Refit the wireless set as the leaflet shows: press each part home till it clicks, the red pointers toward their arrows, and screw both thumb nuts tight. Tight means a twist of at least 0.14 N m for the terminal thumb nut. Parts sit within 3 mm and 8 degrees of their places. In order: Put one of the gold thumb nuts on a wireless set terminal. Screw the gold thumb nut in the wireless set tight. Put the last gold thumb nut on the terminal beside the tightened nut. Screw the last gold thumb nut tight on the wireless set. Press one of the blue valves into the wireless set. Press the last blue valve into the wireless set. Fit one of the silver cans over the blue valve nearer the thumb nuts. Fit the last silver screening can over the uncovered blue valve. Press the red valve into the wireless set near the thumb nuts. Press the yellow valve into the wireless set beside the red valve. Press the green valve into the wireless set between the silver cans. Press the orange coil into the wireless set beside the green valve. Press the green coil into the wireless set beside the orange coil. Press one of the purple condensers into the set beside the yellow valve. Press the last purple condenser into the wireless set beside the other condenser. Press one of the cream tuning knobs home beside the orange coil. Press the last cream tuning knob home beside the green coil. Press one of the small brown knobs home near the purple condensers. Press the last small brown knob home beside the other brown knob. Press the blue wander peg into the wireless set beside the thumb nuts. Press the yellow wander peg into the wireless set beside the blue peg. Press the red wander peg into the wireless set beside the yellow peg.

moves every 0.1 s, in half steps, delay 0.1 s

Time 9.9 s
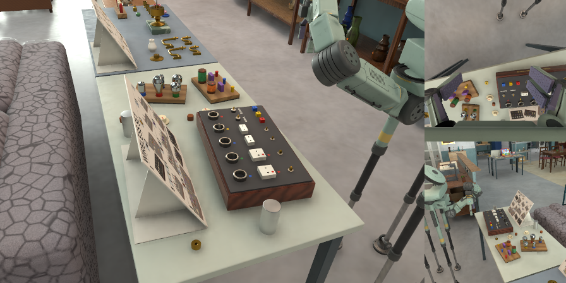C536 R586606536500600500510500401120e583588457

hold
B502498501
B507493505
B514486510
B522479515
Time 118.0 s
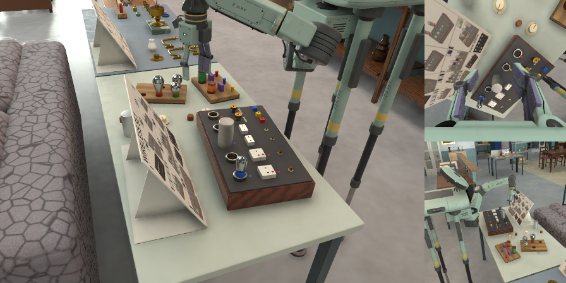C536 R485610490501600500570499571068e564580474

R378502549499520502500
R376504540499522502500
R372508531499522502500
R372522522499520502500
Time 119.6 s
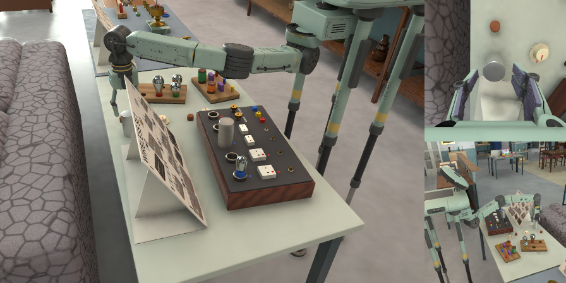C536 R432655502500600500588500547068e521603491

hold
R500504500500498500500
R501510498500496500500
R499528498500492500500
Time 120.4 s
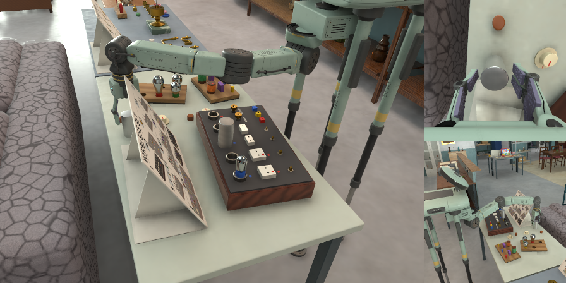C536 R432664501500600500584500554068e521608490

hold
R500500500
hold
hold
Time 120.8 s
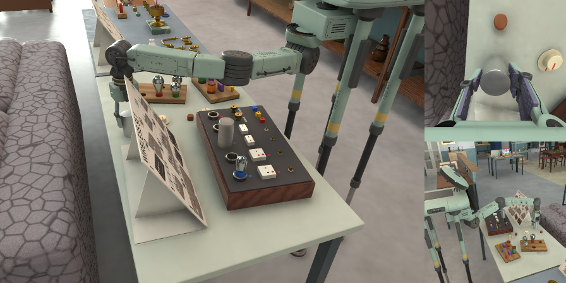C536 R432666501500600500584500554048e521608490

R500500500
hold
hold
hold
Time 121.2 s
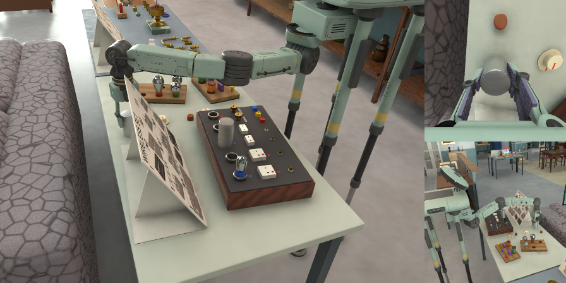C536 R432666501500600500584500554045e521608490

R500480500
R500454500
R500418500
R500400500
R500386500
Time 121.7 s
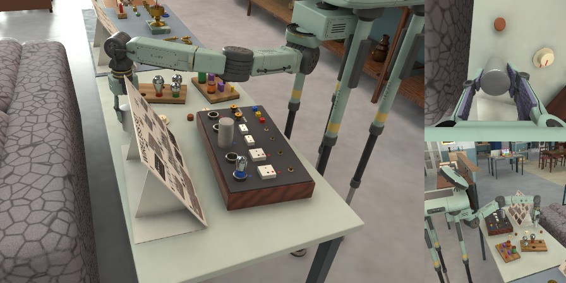C536 R432657501500600500584500554045e521604491

R504384501
R517390505
R540398504
R579424506
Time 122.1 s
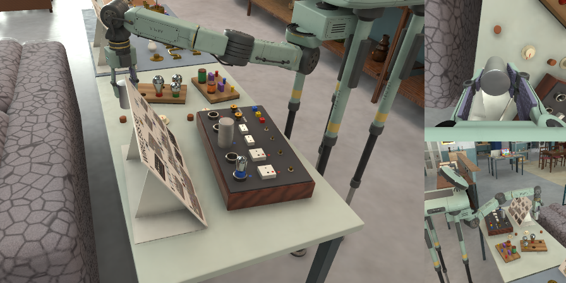C536 R433633502500600500584500554045e521593496

R611456509
R633482504
R637496497
R640500487
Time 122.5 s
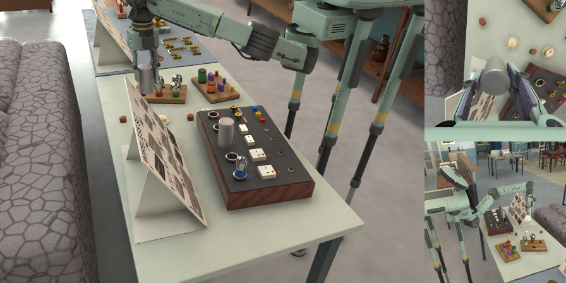C536 R458622503499600499584502554045e546584479

R637500476
R634502461
R630502447
R621502432
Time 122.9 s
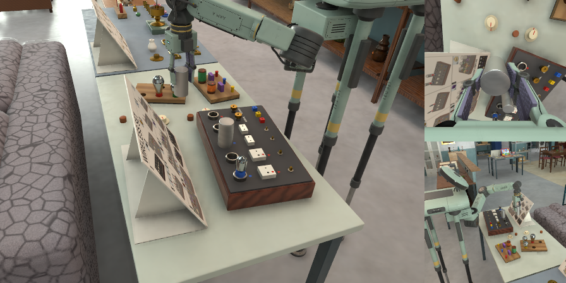C536 R486622497499600499584502554045e572585470

R615502416
R600502402
R589502391e594522496
R572502382e580496511
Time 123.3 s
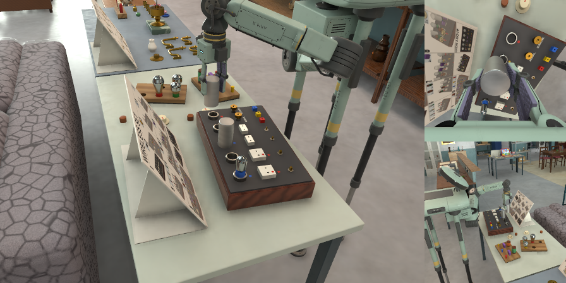C536 R506622482499600500584501554045e591589467

R564500372e565494513
R550500371
R540502362
R530504363
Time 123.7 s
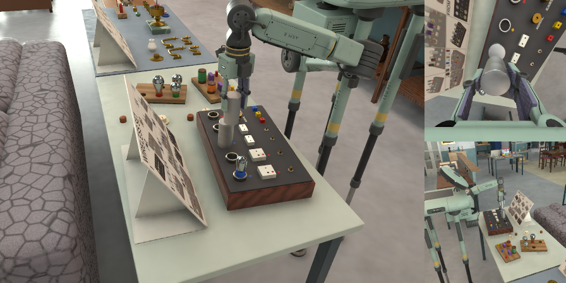C536 R519622457500600501584500554045e604590468

R521508373
R511528404e487508495
R505552435e498500499
R502576469e511514497
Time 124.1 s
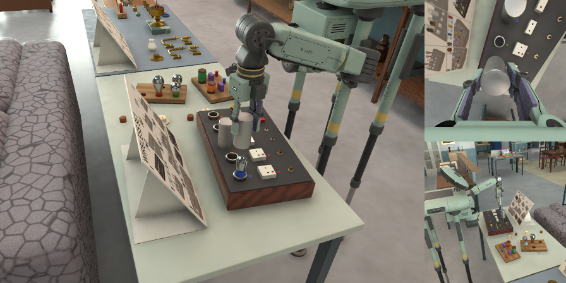C536 R525624432500600501584499554045e602593467

R501588490e519532492
R498576499
R498552499
R500524500
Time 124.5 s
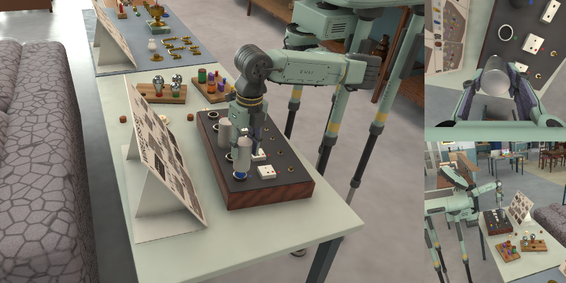C536 R525640428500600500584500554045e604597466

hold
R499500502
hold
hold
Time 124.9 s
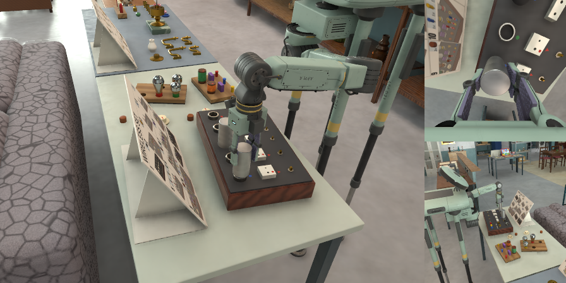C536 R525643428500600500584500554045e605599465

R498502499
R498506499
R500510500
R500510500
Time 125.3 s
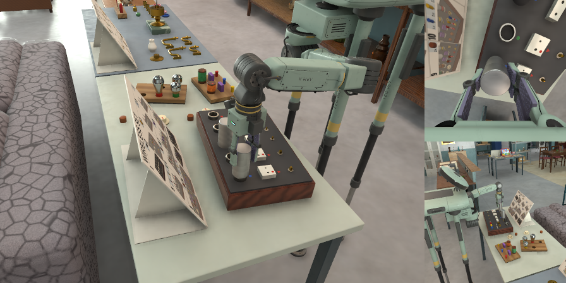C536 R525644428500600500584500554045e605599465

R500510500
R500510500
R500512500
R500512500
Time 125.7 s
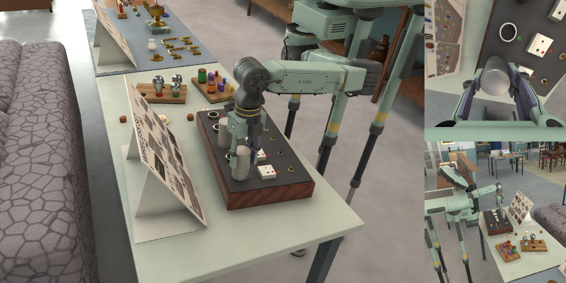C536 R525646428500600500584500554045e605600465

R500510500
R500510500
R500510500
R500510500
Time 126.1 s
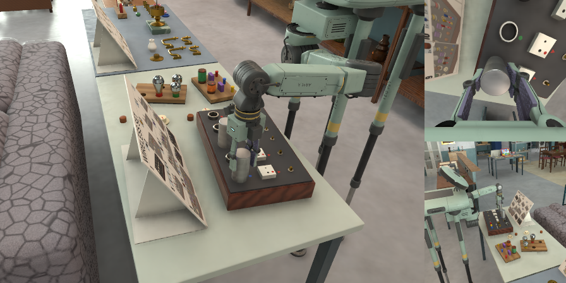C536 R525648428500600500584500554045e606601465

R500506500
R500502500
R500500500
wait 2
R500500500500500500514
R500500500500500500509
hold
